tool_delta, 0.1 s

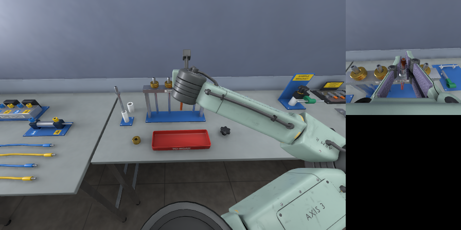R 45 261 513, 3 34 94, 100 -1 -3, 10. Camera 511, 0 69 72, 100 0 0

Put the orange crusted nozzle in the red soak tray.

R536499487500500500490
